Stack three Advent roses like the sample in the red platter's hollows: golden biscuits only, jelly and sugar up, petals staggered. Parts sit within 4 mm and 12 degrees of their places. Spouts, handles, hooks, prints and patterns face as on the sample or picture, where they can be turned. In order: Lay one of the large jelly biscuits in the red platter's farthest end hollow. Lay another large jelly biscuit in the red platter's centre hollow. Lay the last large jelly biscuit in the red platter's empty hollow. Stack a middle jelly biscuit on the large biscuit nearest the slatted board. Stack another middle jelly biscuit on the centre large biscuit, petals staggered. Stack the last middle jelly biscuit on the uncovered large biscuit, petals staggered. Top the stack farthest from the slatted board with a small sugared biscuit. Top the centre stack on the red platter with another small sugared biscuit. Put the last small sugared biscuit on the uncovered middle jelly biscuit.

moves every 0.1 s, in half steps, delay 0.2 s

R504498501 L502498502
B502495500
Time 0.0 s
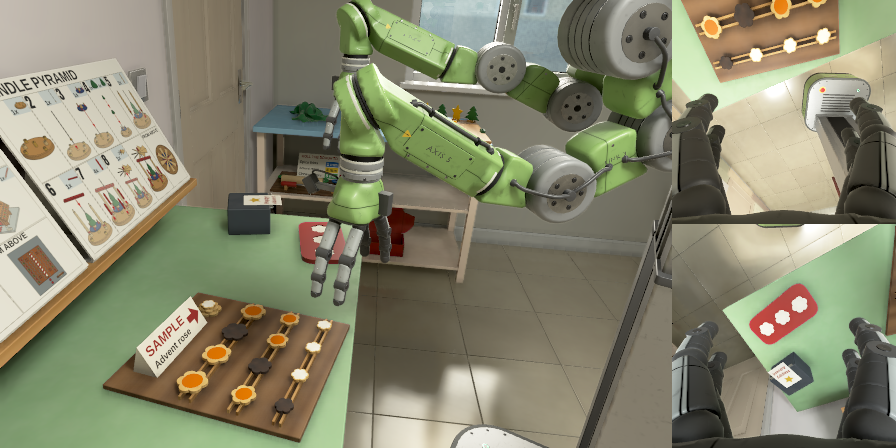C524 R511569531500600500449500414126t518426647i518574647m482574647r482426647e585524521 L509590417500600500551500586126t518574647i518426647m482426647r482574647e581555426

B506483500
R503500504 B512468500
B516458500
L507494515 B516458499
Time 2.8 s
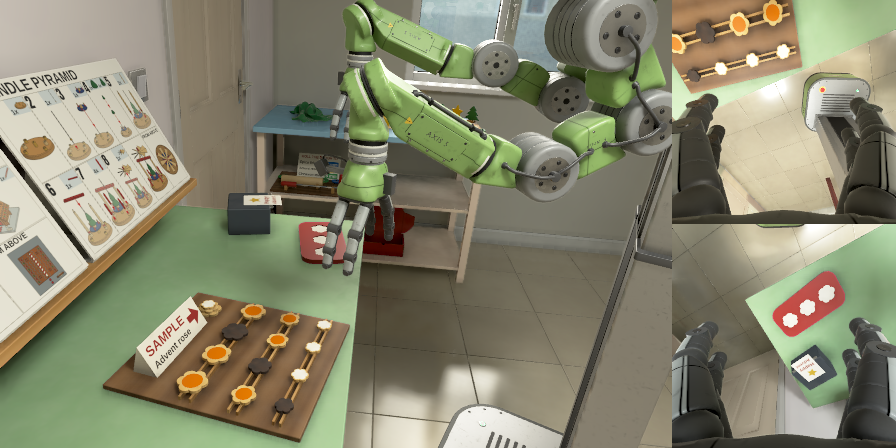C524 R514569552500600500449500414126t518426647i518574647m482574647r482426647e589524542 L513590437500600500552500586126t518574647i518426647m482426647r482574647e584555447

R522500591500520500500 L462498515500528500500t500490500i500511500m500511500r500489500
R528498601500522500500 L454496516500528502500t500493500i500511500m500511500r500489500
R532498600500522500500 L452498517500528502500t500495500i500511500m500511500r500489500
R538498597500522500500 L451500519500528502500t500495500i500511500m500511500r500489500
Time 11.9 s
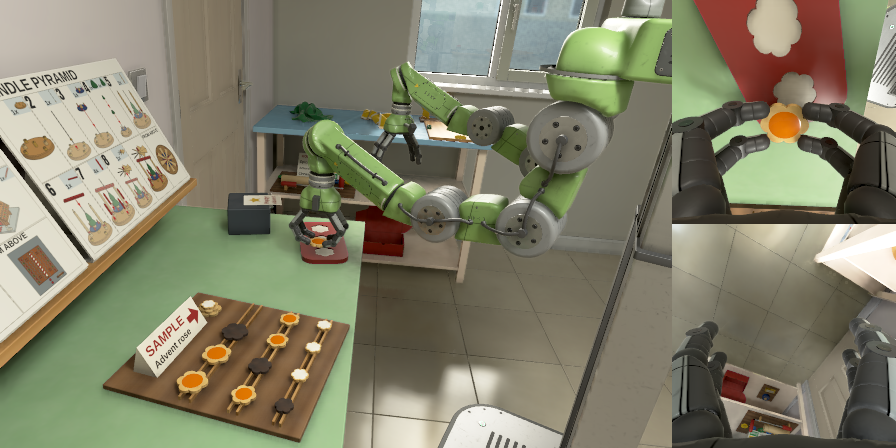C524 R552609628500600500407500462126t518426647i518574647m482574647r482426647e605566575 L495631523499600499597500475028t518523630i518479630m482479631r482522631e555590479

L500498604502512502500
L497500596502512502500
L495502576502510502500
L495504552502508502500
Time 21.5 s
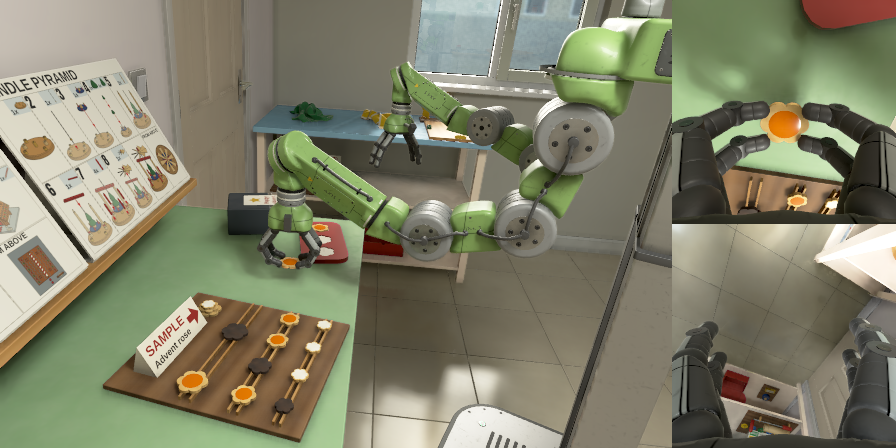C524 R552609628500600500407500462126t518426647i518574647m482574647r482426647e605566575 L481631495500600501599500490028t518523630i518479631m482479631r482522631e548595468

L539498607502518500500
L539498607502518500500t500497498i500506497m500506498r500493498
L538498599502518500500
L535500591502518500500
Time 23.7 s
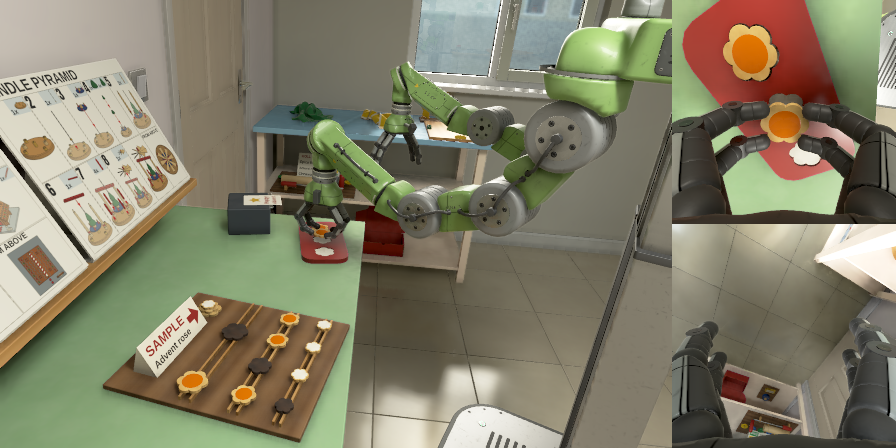C524 R552609628500600500407500462126t518426647i518574647m482574647r482426647e605566575 L497635541500600501592501461028t518523630i518479630m482479631r482522631e551594489

L502510498
L502504498
hold
L502500498
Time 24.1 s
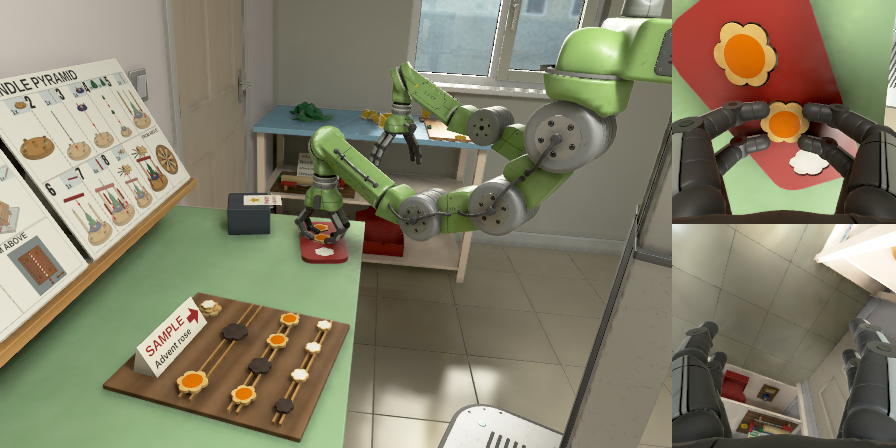C524 R552609628500600500407500462126t518426647i518574647m482574647r482426647e605566575 L497639541500600501592500461028t518523630i518479630m482479631r482522631e552596489

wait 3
Lt500498499i500503499m500503499r500497499
Lt500500501i500501500m500501500r500499500
Lt500501500i500499500m500499500r500501500
L500500498t500502500i500498500m500498500r500502500
Lt500503499i500497500m500497500r500503500
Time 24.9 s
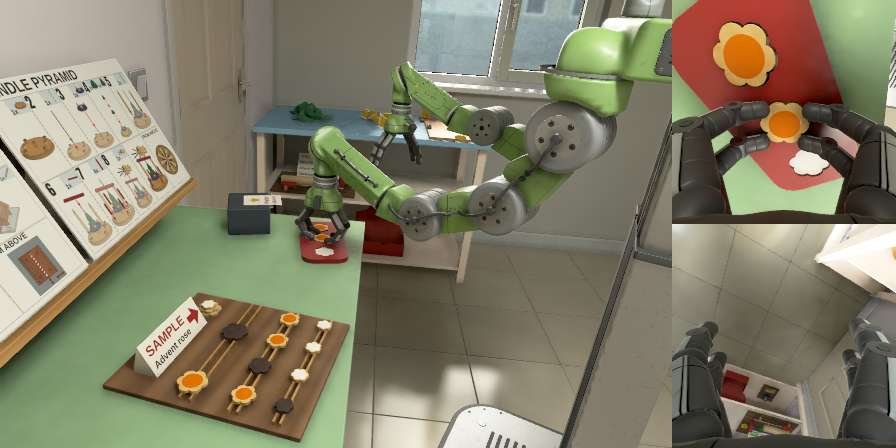C524 R552609628500600500407500462126t518426647i518574647m482574647r482426647e605566575 L497639541500600500592500461028t518523630i518479631m482479631r482522631e552596489

Lt500504500i500496500m500496500r500504501
Lt500504500i500494500m500492500r500508500
Lm500492500r500508500
Lm500495500r500507500
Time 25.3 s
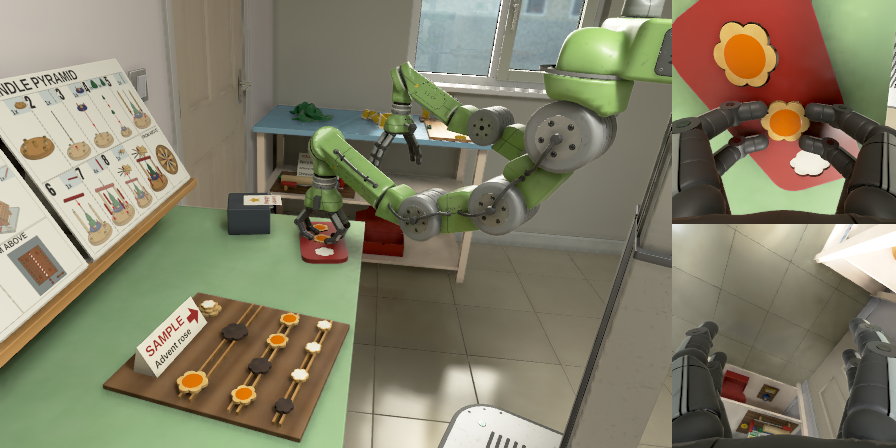C524 R552609628500600500407500462126t518426647i518574647m482574647r482426647e605566575 L497639541500600500592500461034t518526630i518477631m482477631r482523630e552596490

Lr500505500
Li500499500m500499500
Lr500502501
Lr500500501
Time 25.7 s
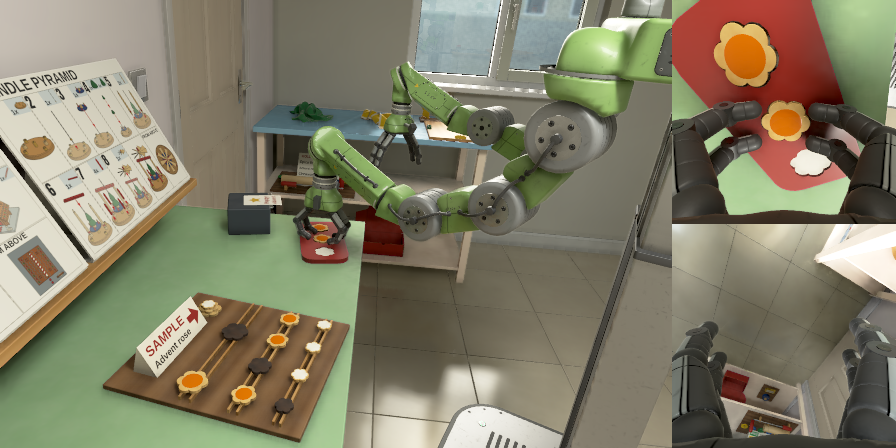C524 R552609628500600500407500462126t518426647i518574647m482574647r482426647e605566575 L497639541500600501592500461041t518529630i518472631m482471630r482531630e552596490

Lm500501500
L502496498r500499501
L502488498r500499501
L498476490500498500500r500498500
L494466477500496500500
L486464454500494500500
L477472427500492500500r500499500
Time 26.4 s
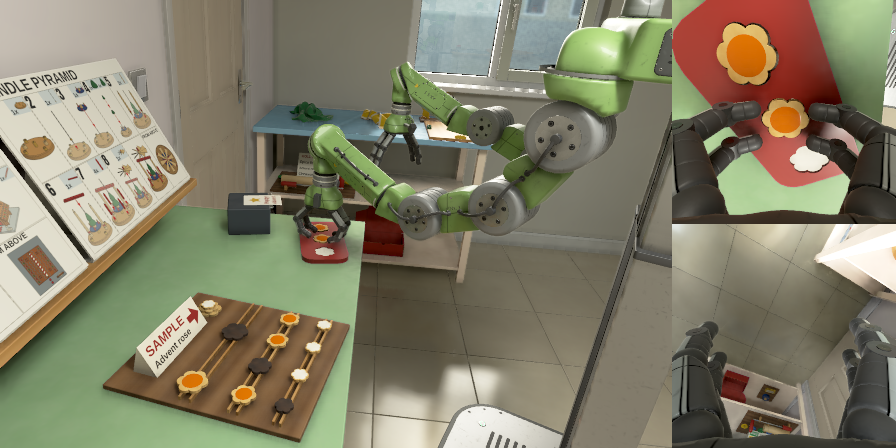C524 R552609628500600500407500462126t518426647i518574647m482574647r482426647e605566575 L497637541500600500592500461042t518529630i518472631m482471630r482530631e552595489

L471482408500492500500
L467492396498492500500
L465496393498492500500
L463500393498494498500
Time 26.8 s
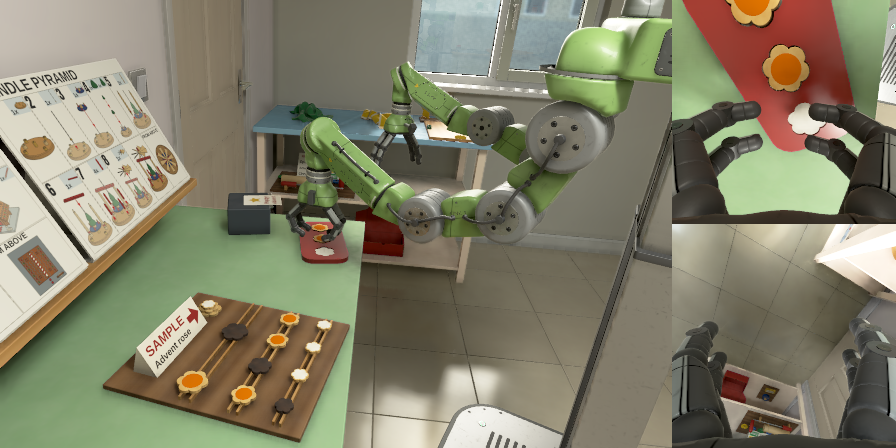C524 R552609628500600500407500462126t518426647i518574647m482574647r482426647e605566575 L492631528499600501594501466042t518529630i518472631m482471630r482529631e551595483

L465500393500494498500
L465498393500494500500
L465498393498492500500
L465498393498492500500
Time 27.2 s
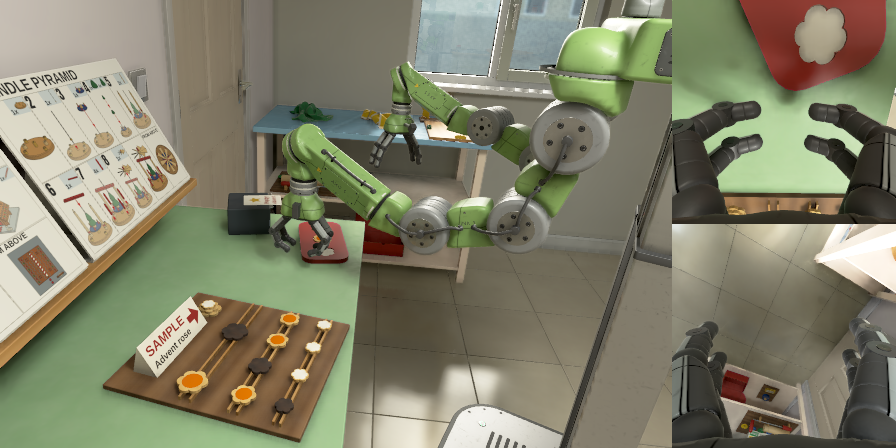C524 R552609628500600500407500462126t518426647i518574647m482574647r482426647e605566575 L485631506500600501596500471042t518529630i518472631m482471630r482529631e549595472

L465498395498492500500
L465498395498492500500
L465498393500492500500
L465500393500494500500
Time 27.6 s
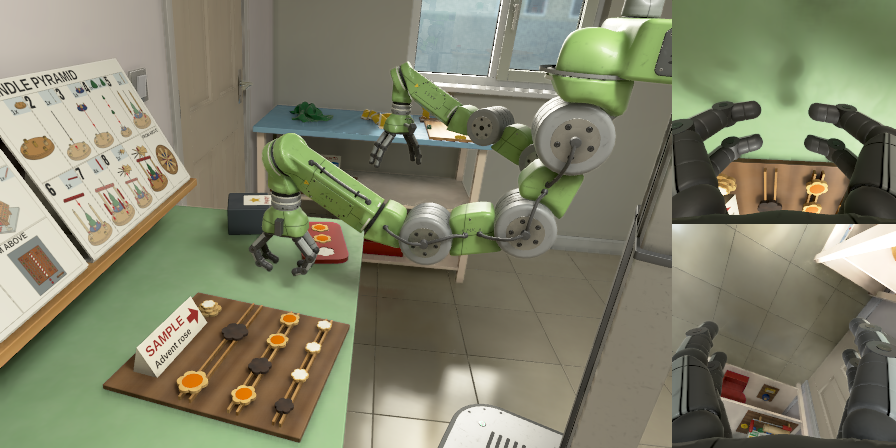C524 R552609628500600500407500462126t518426647i518574647m482574647r482426647e605566575 L477631484500600500597500476042t518529630i518472631m482471630r482529631e547595463

L465500395498494500500
L465498395498492500500
L467496394498492502500
L467496394498494502500
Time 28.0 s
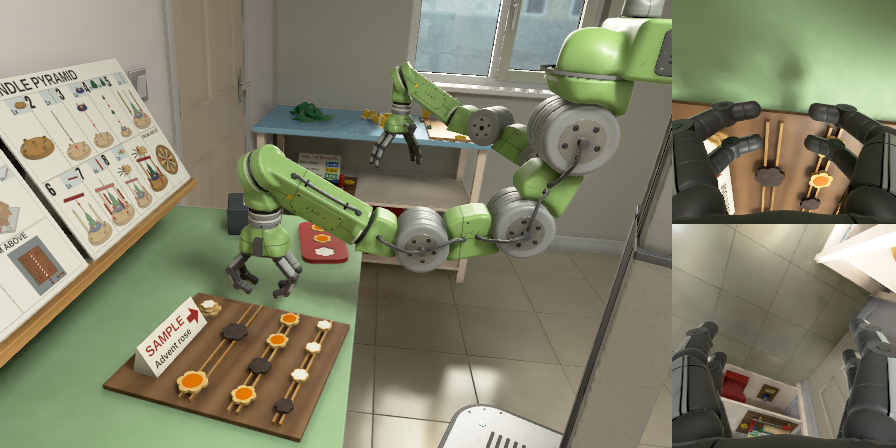C524 R552609628500600500407500462126t518426647i518574647m482574647r482426647e605566575 L469631461501600500598500481042t518529630i518472631m482471630r482529631e541594454

L467498394498494502500
L465498395500492500500
L465498395500492500500
L465496395498492502500
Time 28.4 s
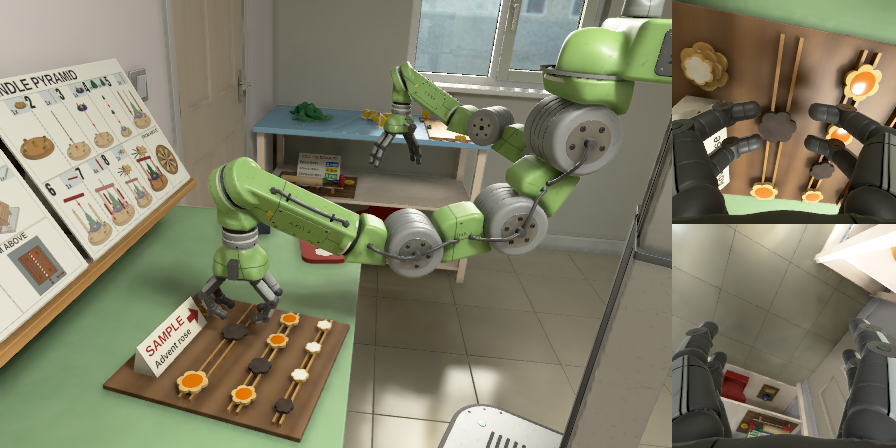C524 R552608628500600500407500462126t518426647i518574647m482574647r482426647e605566575 L461631439500600500599500486042t518529630i518472631m482471630r482529631e535591444

L468500398498492502500
L469504404498492502500
L475510419498494502500
L482516444498494502500
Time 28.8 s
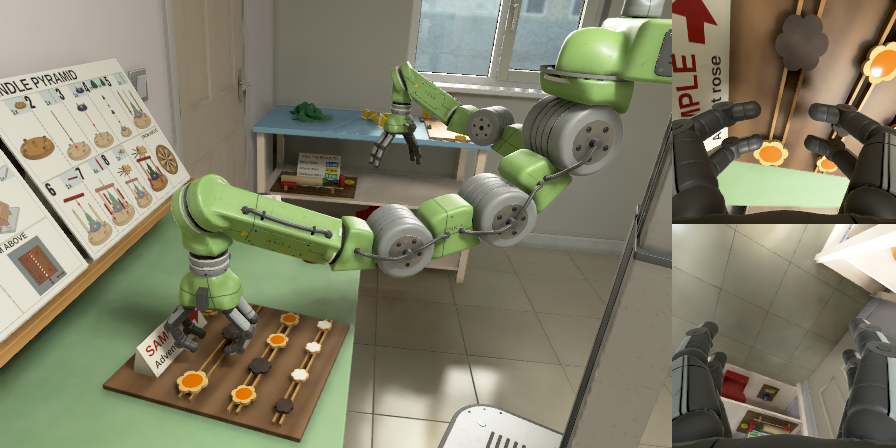C524 R552608628500600500407500462126t518426647i518574647m482574647r482426647e605566575 L454631417501600500600499492042t518529630i518472631m482471630r482529631e527584433

L490516469498494502500
L498508490
Le498466500
Le498466500
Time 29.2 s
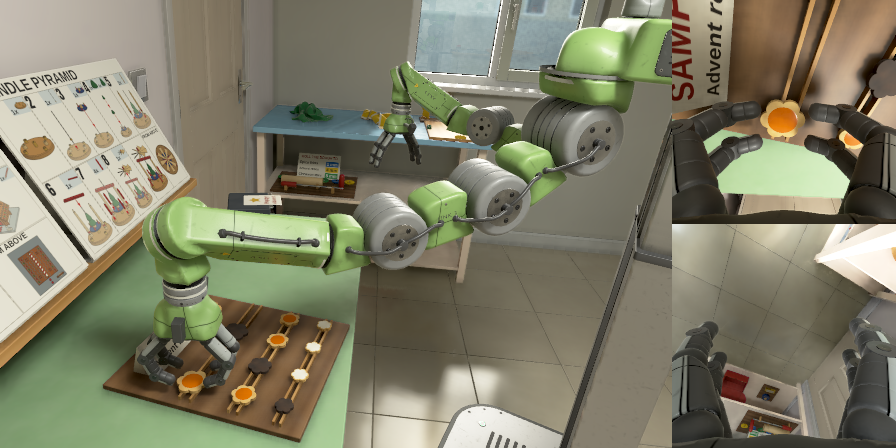C524 R552608628500600500407500462126t518426647i518574647m482574647r482426647e605566575 L449634404500600500600500496042t518529630i518472631m482471630r482529631e523577427

L502498502500500500500
hold
hold
hold
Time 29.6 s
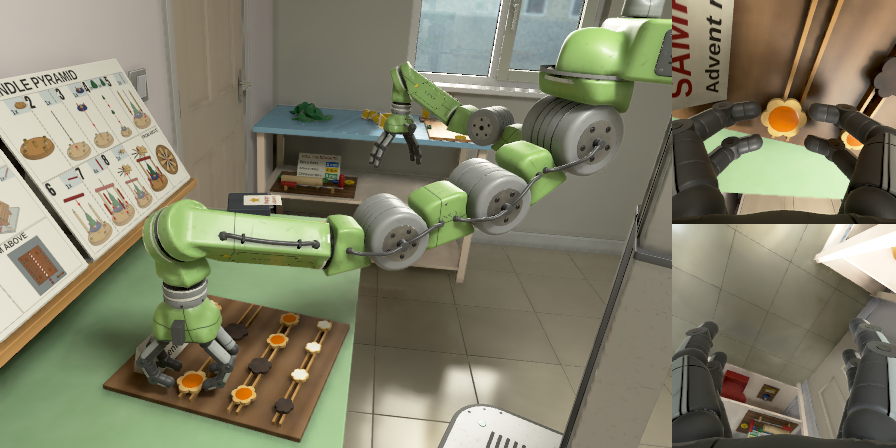C524 R552608628500600500407500462126t518426647i518574647m482574647r482426647e605566575 L449635404500600500600500497042t518529630i518472631m482471630r482529631e523577427

hold
L504496501
L505496503
hold
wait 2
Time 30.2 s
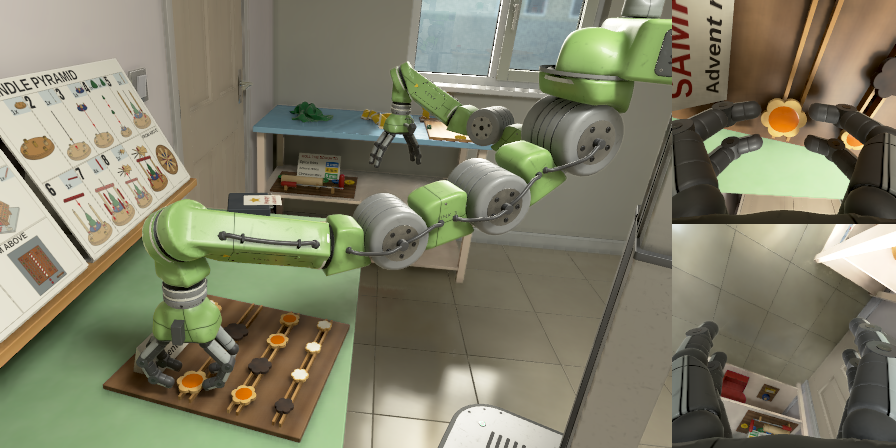C524 R552608628500600500407500462126t518426647i518574647m482574647r482426647e605566575 L449635404500600500600500497042t518529630i518472631m482471630r482529631e523577427

L502504502t500495500i500505500m500505500r500495500
L502510502
L504510501i500505500m500505500r500495500
Lt500498500i500505500m500505500r500495500
Lt500498500i500505500m500505500r500495500
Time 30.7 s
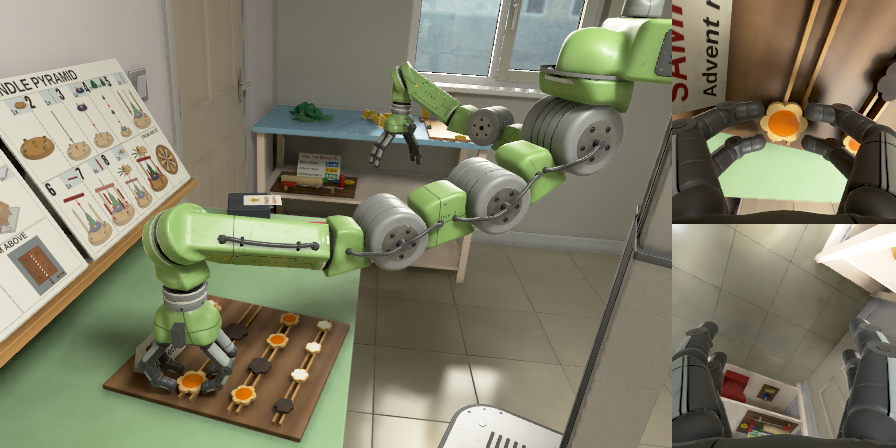C524 R552608628500600500407500462126t518426647i518574647m482574647r482426647e605566575 L449637405500600500600500497034t518525630i518475631m482475630r482525631e523578427

L502496502
Lt500497500m500500501r500499500
Lt500501500i500502499m500502499r500498499
Lt500498499i500505498m500505498r500494498
Li500506497m500506497r500494497
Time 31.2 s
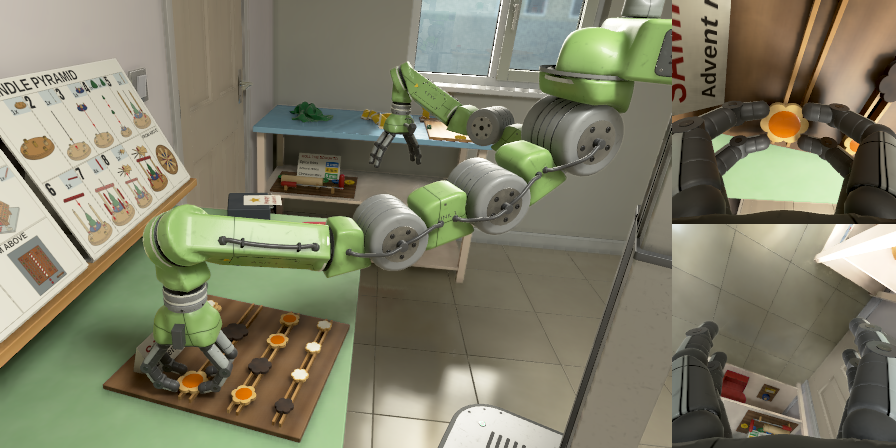C524 R552608628500600500407500462126t518426647i518574647m482574647r482426647e605566575 L449637405500600500600500497028t518523631i518479631m482478631r482522631e523578427

hold
L504496501
L504490501
L504484499
L502476500
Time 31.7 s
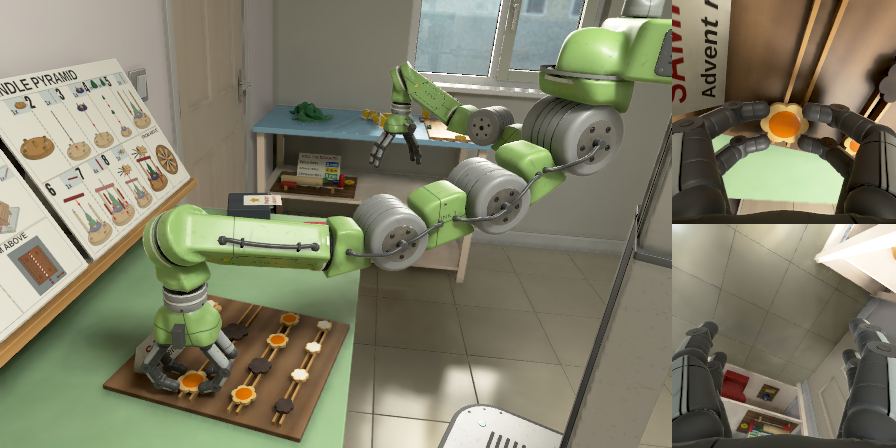C524 R552608628500600500407500462126t518426647i518574647m482574647r482426647e605566575 L449637405500600500600500497028t518523631i518480631m482479631r482522631e523578427

L504474501
hold
L504492501
hold
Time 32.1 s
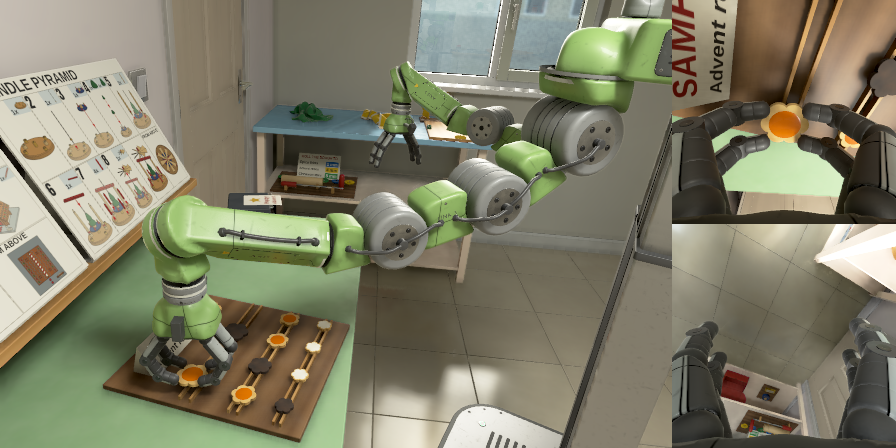C524 R552608628500600500407500462126t518426647i518574647m482574647r482426647e605566575 L449633405500600500600500497028t518523631i518480630m482479631r482522631e523577427

hold
L512494520502504500500
L520490543502506500500
L530490568500508500500
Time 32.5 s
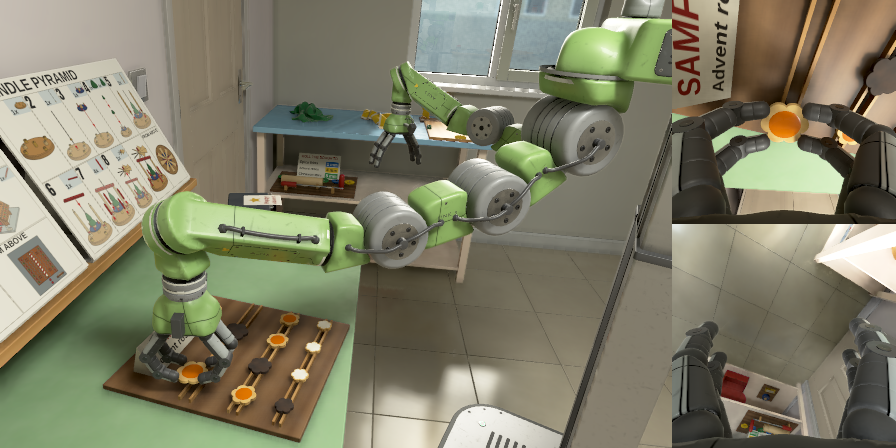C524 R552608628500600500407500462126t518426647i518574647m482574647r482426647e605566575 L449632405500600500600500497028t518523631i518480630m482479631r482522631e523577427

L538492585500508500500
L544496600500508500500
L545496606500508498500
L548498609500508498500
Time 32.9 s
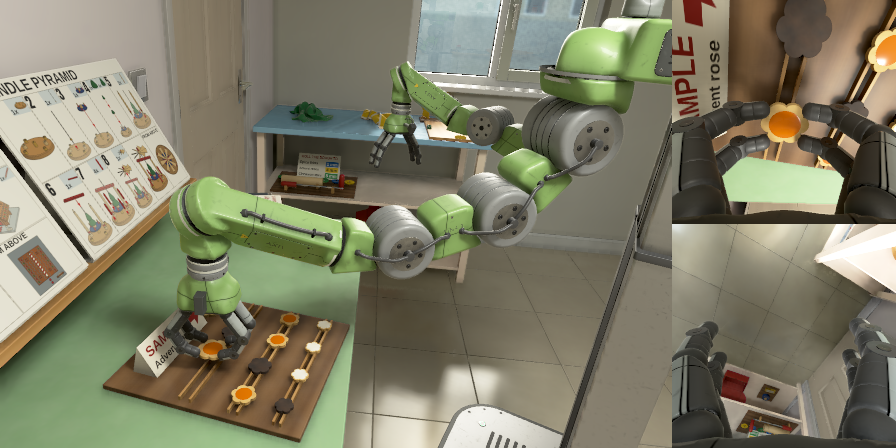C524 R552608628500600500407500462126t518426647i518574647m482574647r482426647e605566575 L455631419500600500600500491028t518523631i518480630m482479630r482522631e528585433

L548498609502508498500
L548500609502508498500
L546498610502508498500
L546498612500508498500
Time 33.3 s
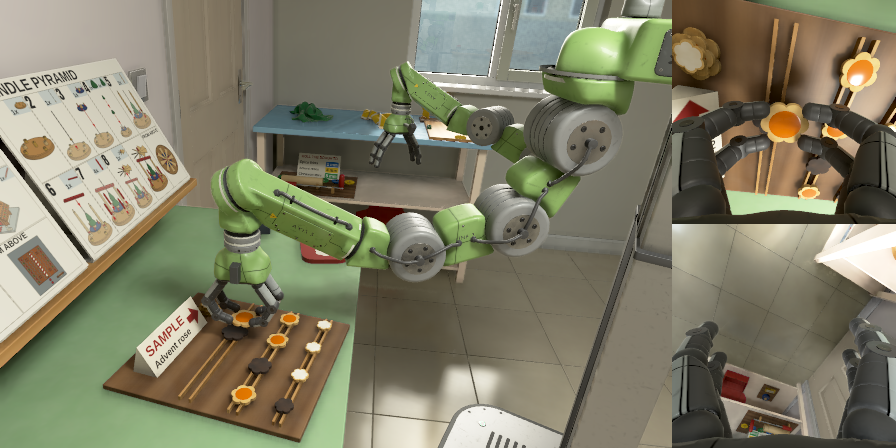C524 R552609628500600500407500462126t518426647i518574647m482574647r482426647e605566575 L465631442500600500599500485028t518523631i518480630m482479630r482522631e537593444

L548498611500510498500
L548500609502510498500
L548500607502508500500
L546498608502508500500
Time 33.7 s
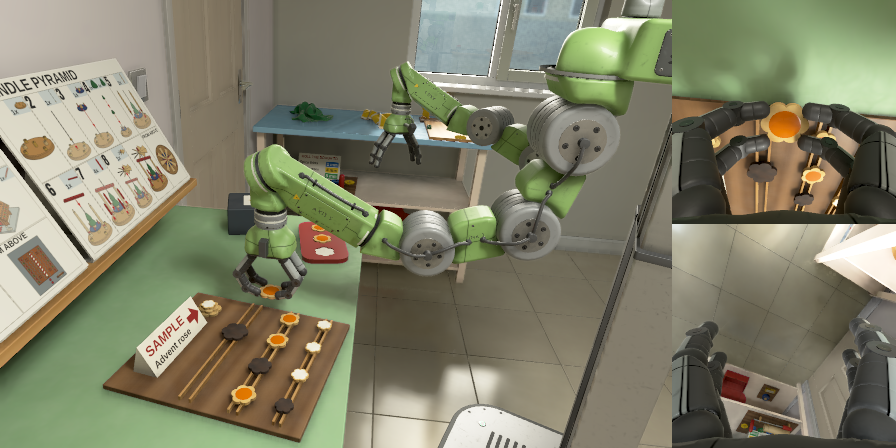C524 R552609628500600500407500462126t518426647i518574647m482574647r482426647e605566575 L474631465500600499598500479028t518523631i518480630m482479630r482522631e545595454

L546498608502508498500
L546498608502508498500
L548500607502508500500
L548500607502508500500
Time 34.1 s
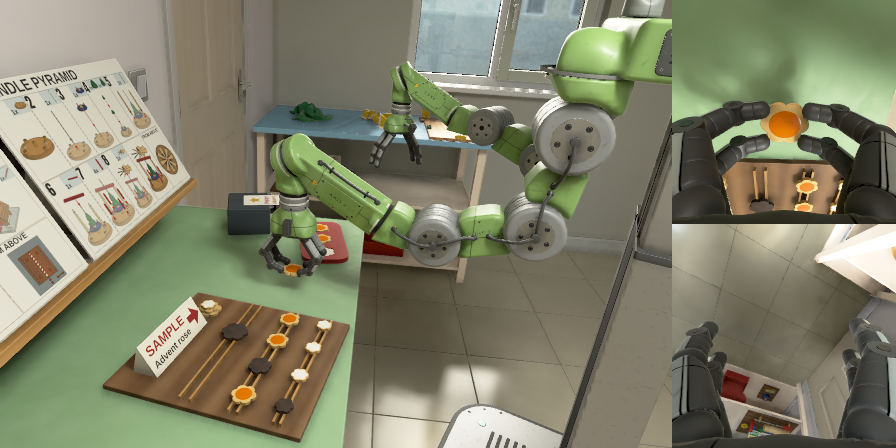C524 R552609628500600500407500462126t518426647i518574647m482574647r482426647e605566575 L483631487501600500596499473028t518523631i518480630m482479630r482522631e551595463

L545498606502508500500
L545498602502508500500
L541500592502508500500
L533502573500508498500
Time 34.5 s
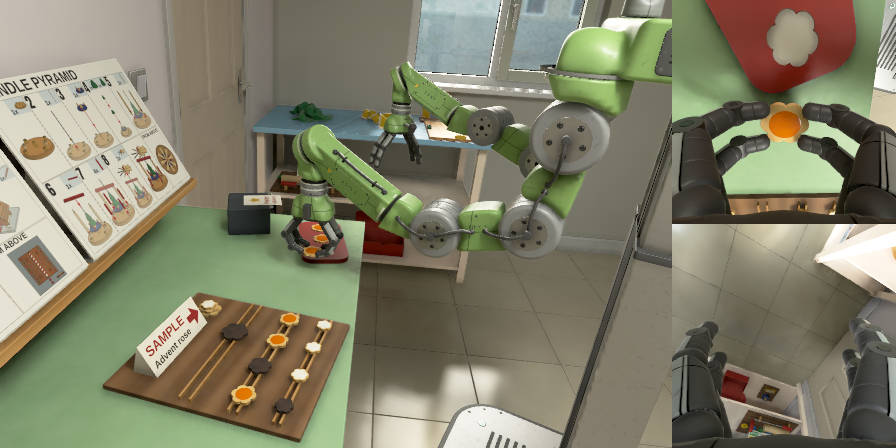C524 R552609628500600500407500462126t518426647i518574647m482574647r482426647e605566575 L493631510501600500595499468028t518523631i518480630m482479630r482522631e554595472

L524502553502508500500
L513502526
L505500507502502500500
hold
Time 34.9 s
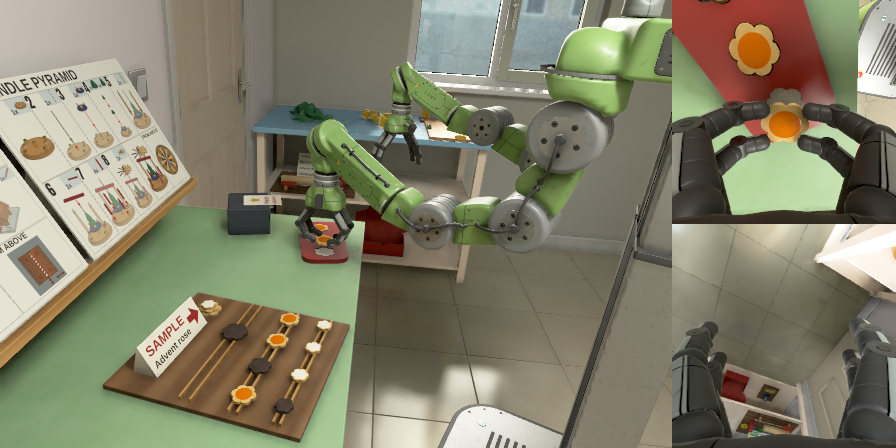C524 R552609628500600500407500462126t518426647i518574647m482574647r482426647e605566575 L499632524501600500593499463028t518523631i518480630m482479630r482522631e555596480

hold
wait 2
L501500496
L499500494
L499500494
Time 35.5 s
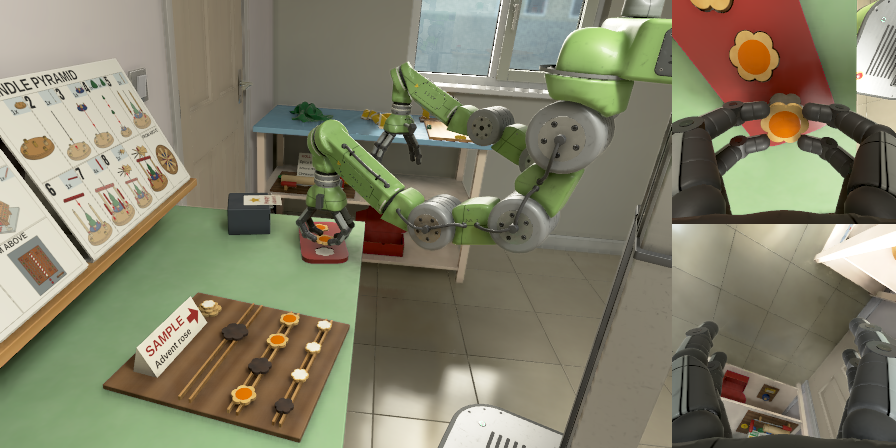C524 R552609628500600500407500462126t518426647i518574647m482574647r482426647e605566575 L499632525502600500593499462028t518523631i518480630m482479630r482522631e555596480

hold
hold
hold
L504512497
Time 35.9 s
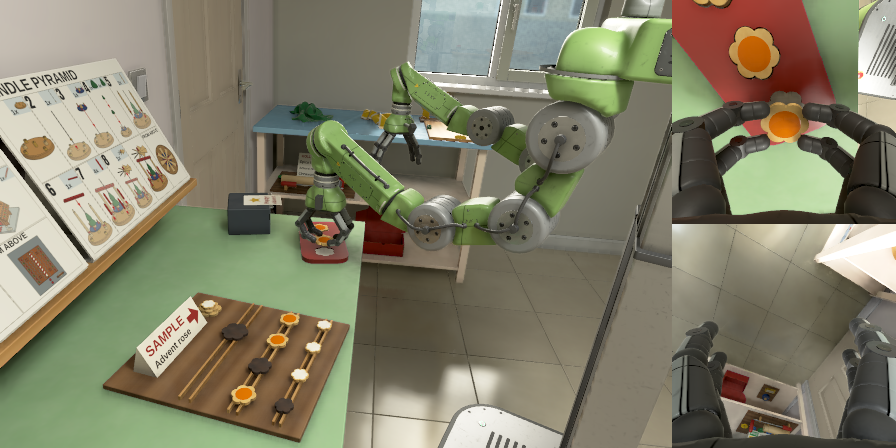C524 R552609628500600500407500462126t518426647i518574647m482574647r482426647e605566575 L499632524502600500593499462028t518523631i518480630m482479630r482522631e555596480

L504524497498500500500e502514500
L502528498498500502500e504512499
L502522500e504506499
L504516499e504506499
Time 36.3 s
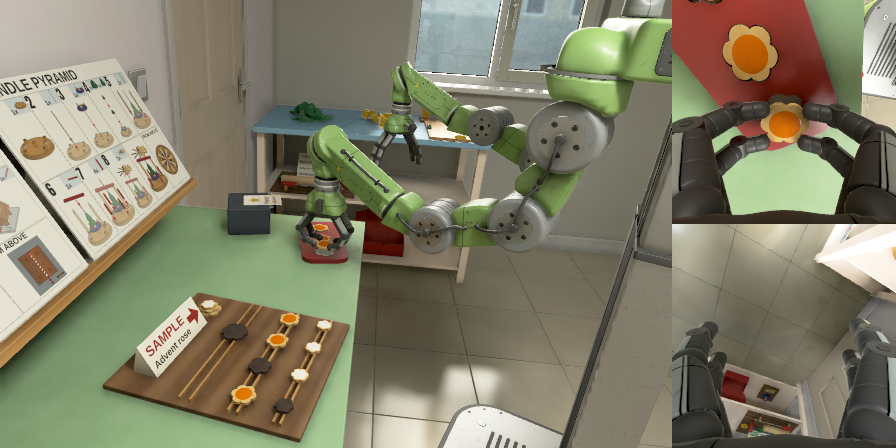C524 R552609628500600500407500462126t518426647i518574647m482574647r482426647e605566575 L499635524501600499593498462028t518523631i518480630m482479630r482522631e556598480

L502510498e500504500
Le498502500
R502498498
hold
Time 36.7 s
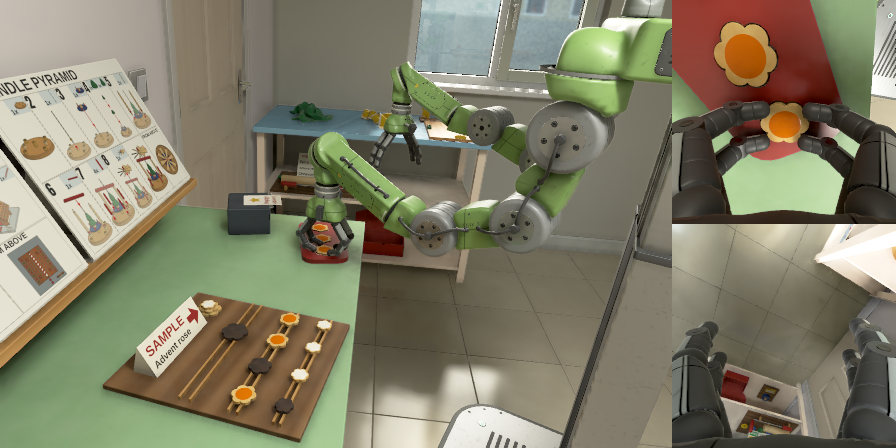C524 R552609628500600500407500462126t518426647i518574647m482574647r482426647e605566575 L499639524501600499593499462028t518523631i518480630m482479630r482522631e557599479

hold
L502500498t500499499i500502499m500503499r500496498
L502502498t500499500i500501500m500501500r500499500
Lt500501500i500499500m500499500r500501500
L502500498t500502500i500498500m500498500r500502500
L502492498t500503500i500497500m500497500r500503500
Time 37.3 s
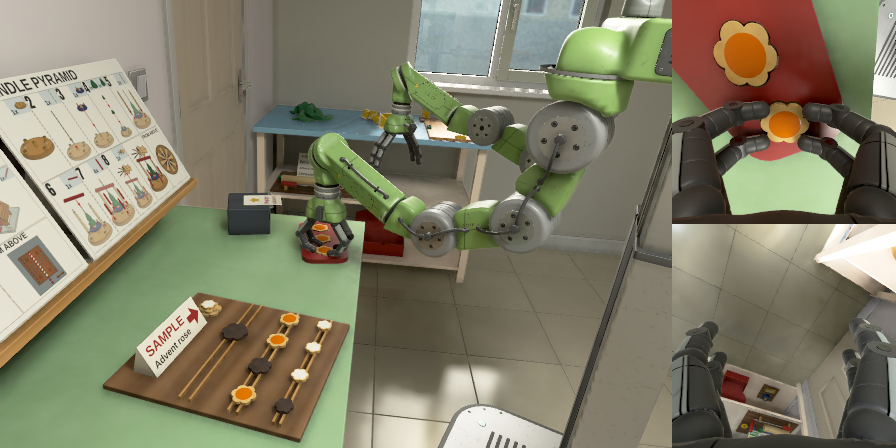C524 R553609628500600500407500462126t518426647i518574647m482574647r482426647e605566575 L499639524500600500593499462028t518523630i518479630m482479631r482522631e557599479

L501484496t500504500i500496500m500496500r500504500
L497470484500496500500t500506500i500492500m500493500r500507500
L494464469500490500500t500504500i500493500
L489466441500488500500
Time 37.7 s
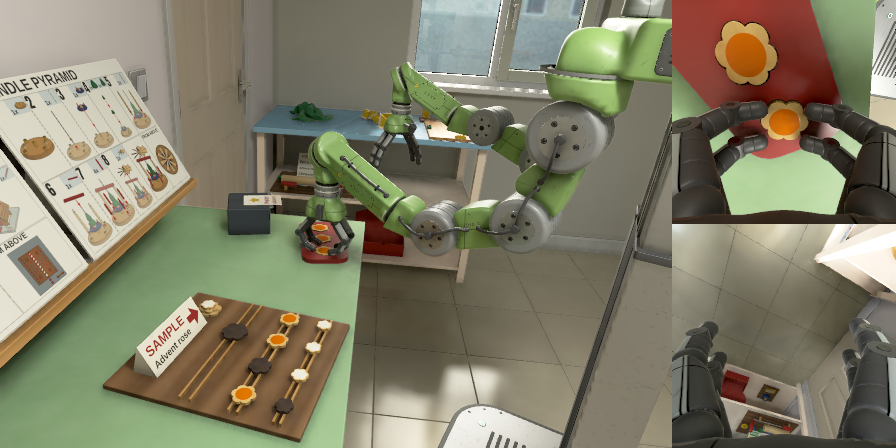C524 R552609628500600500407500462126t518426647i518574647m482574647r482426647e605566575 L499638524501600499593499462033t518526631i518477630m482476631r482524631e557599479

L485476417500488500500m500498500
L480488400500488500500
L479496392500488500500
L478498390498488500500
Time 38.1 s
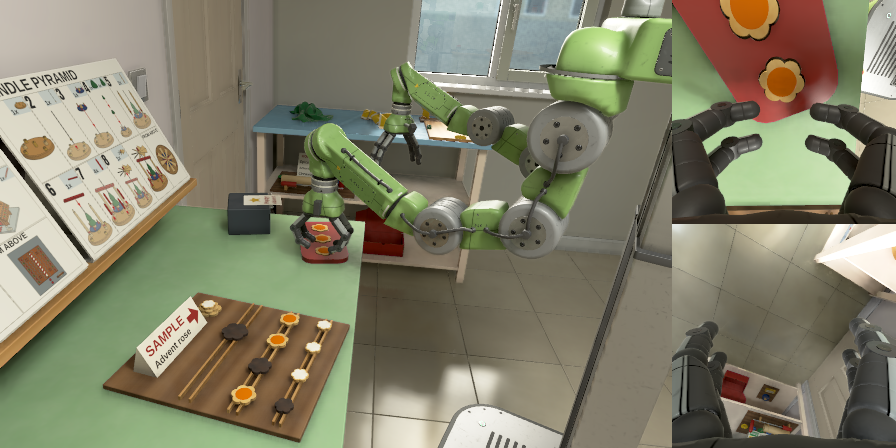C524 R553609628500600500407500462126t518426647i518574647m482574647r482426647e605566575 L497631513500600500595500469044t518530630i518470631m482471631r482530631e557596474

L478498390498490500500
L478498390498490500500
L478500390500488500500
L478500390498488500500
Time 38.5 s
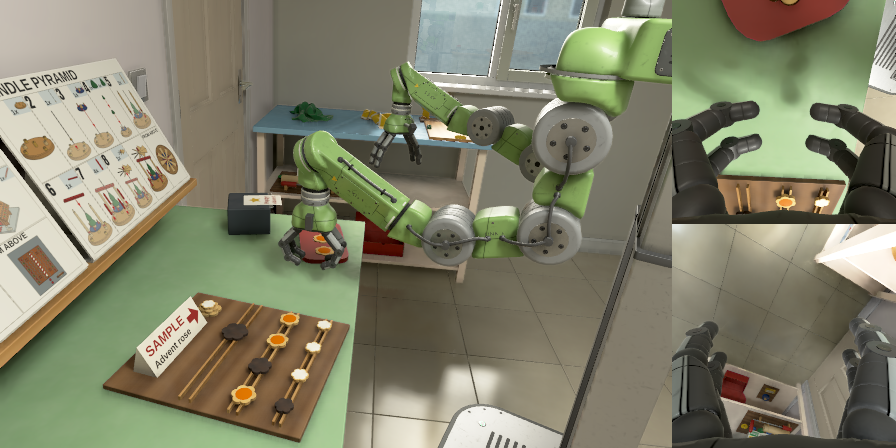C524 R552609628500600500407500462126t518426647i518574647m482574647r482426647e605566575 L492631491500600500597500477044t518530630i518470631m482470631r482530631e559596464

L481500392498488500500
L482504398498488500500
L481508408500488500500
L485516429500488500500
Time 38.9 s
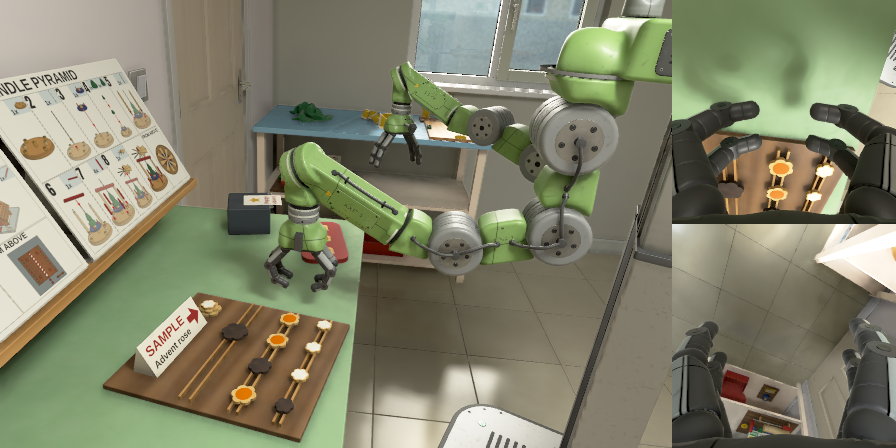C524 R552609628500600500407500462126t518426647i518574647m482574647r482426647e605566575 L487631468500600500599500485044t518530630i518470631m482470631r482530631e558596455

L492522453498490500500
L498516478498494500500
hold
hold
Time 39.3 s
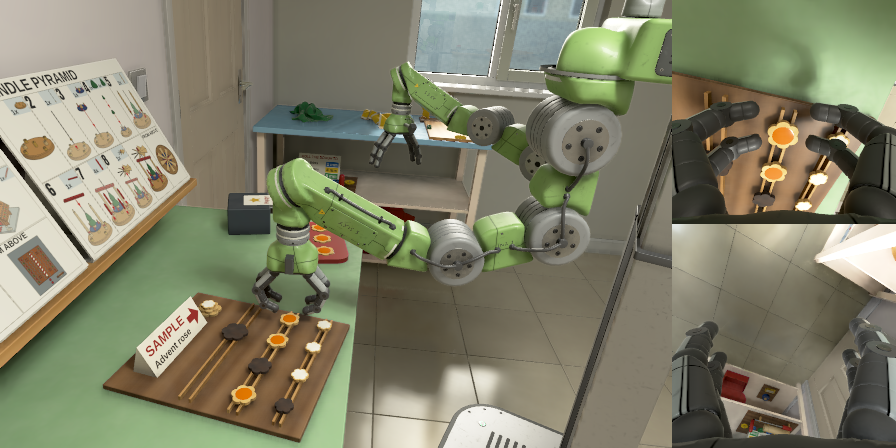C524 R552609628500600500407500462126t518426647i518574647m482574647r482426647e605566575 L484634453500600500600500494044t518530630i518470631m482470631r482530631e556598450

hold
hold
hold
hold
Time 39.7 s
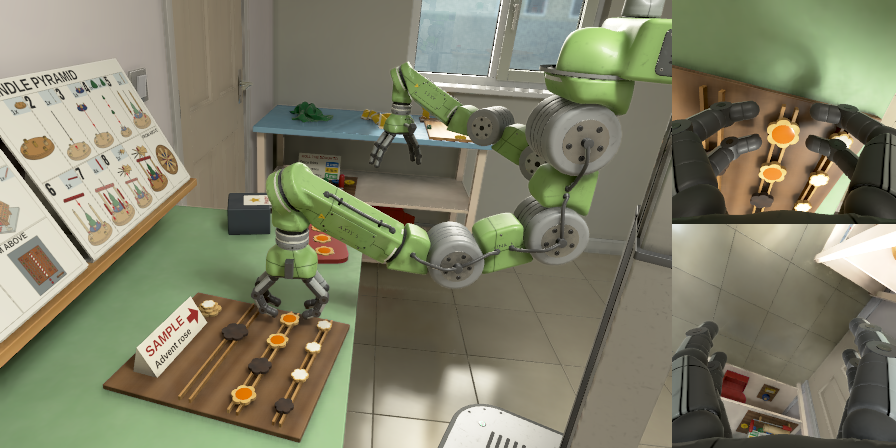C524 R552609628500600500407500462126t518426647i518574647m482574647r482426647e605566575 L484635452500600500600500495044t518530630i518470631m482470631r482530631e556599450

L502498502
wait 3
L502506500t500493500i500506500m500506500r500494500
L502514500500498502500i500510500m500510500r500490500
Li500505500m500505500r500495500
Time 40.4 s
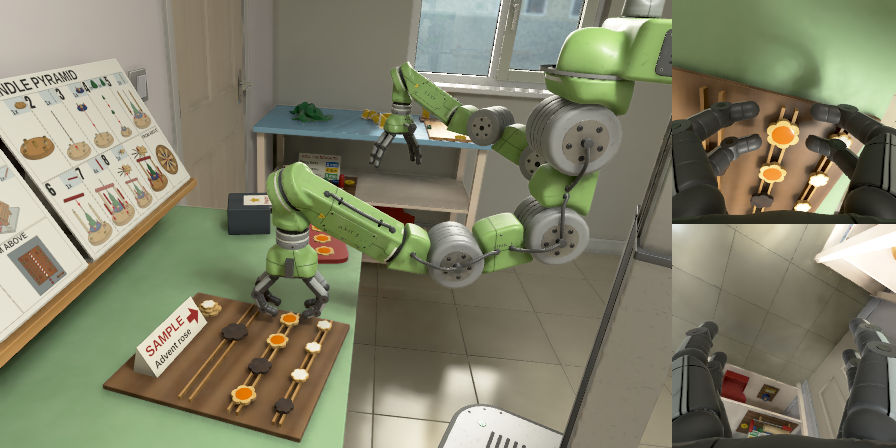C524 R552609628500600500407500462126t518426647i518574647m482574647r482426647e605566575 L484635453500600500600500495044t518530630i518470631m482470631r482530631e556599450

Li500505500m500505500r500495500
Li500503500m500500499r500500499
Lt500499500m500501500r500499500
Lt500497500m500500499
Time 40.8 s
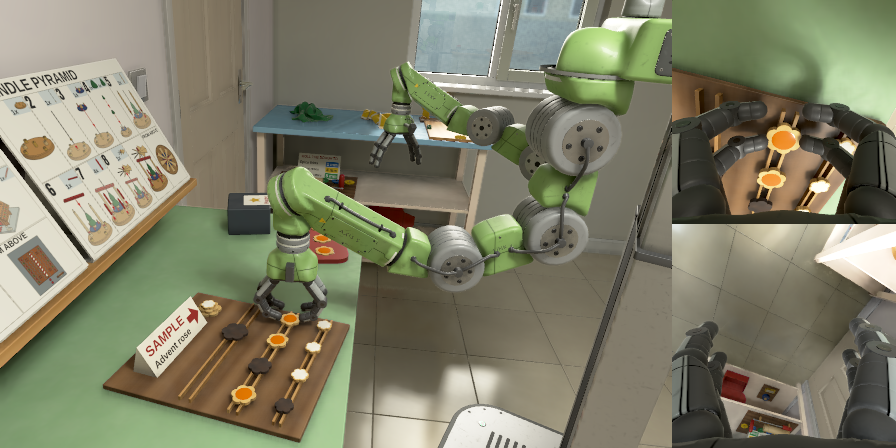C524 R552609628500600500407500462126t518426647i518574647m482574647r482426647e605566575 L484637453500600500600500495030t518523631i518477631m482477631r482524631e557601450

Lt501500500m500502500r500498500
Lt500499499i500503498m500504498r500496498
Lm500504499r500496498
L502492500t500499499i500504498m500505498r500495498
L502486500i500502500m500505499
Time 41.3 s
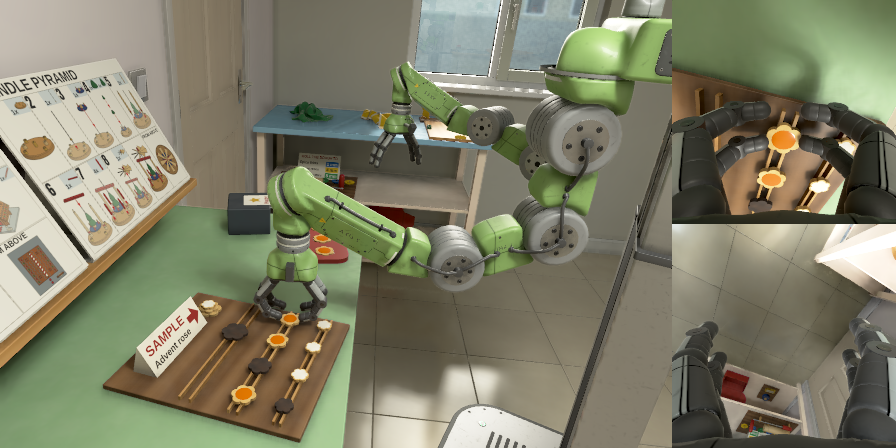C524 R552609628500600500407500462126t518426647i518574647m482574647r482426647e605566575 L484637453500600500600500495025t518522630i518481630m482478630r482523630e557601450

L502478500
L502474500
L502482500
hold
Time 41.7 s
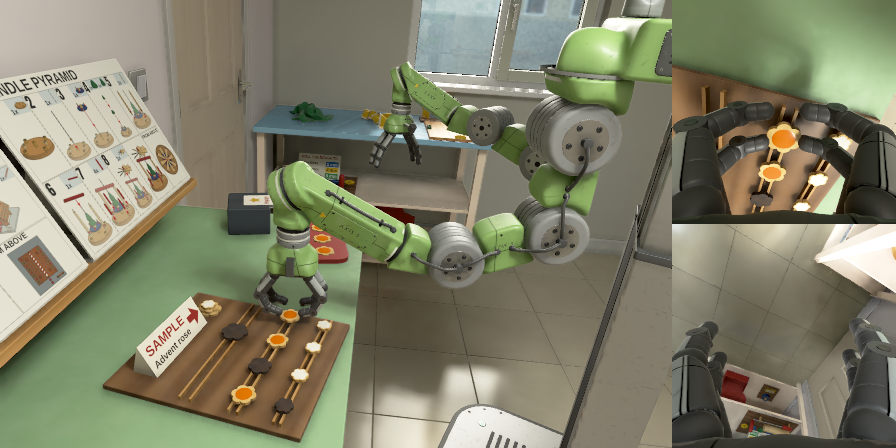C524 R552609628500600500407500462126t518426647i518574647m482574647r482426647e605566575 L484634453499600500600501495022t519521629i518484629m482478631r482523630e556599450

hold
L505494519500506500500
L512490543500512500500
L518490568500514500500
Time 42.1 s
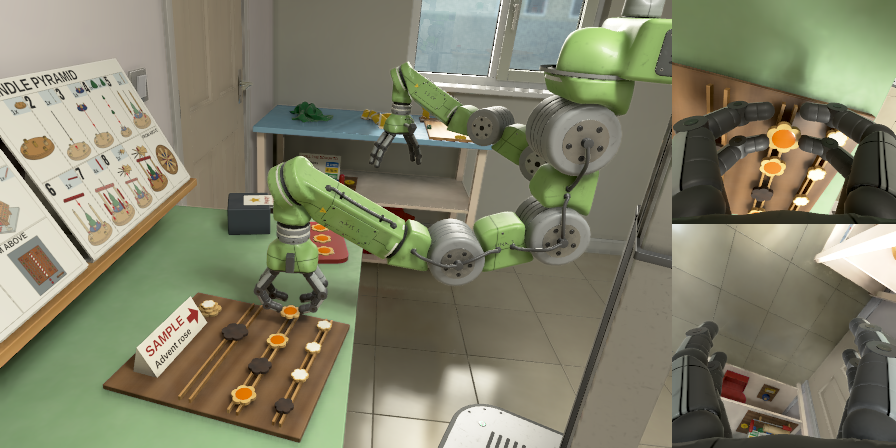C524 R552609628500600500407500462126t518426647i518574647m482574647r482426647e605566575 L484632453500600500600500495022t519521629i518484629m482478631r482523630e556597450

L522492588500512500500
L525496603500512500500
L526498611502514500500
L528498613502514500500
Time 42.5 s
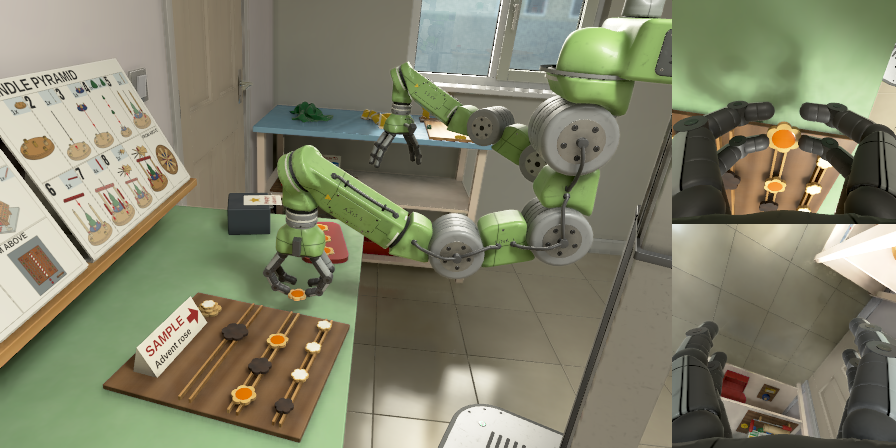C524 R552609628500600500407500462126t518426647i518574647m482574647r482426647e605566575 L487631468500600499599500486022t519521629i518484629m482478631r482523630e558596455

L528498613502512500500
L526498613502512500500
L526498613502514500500
L528498613502514500500
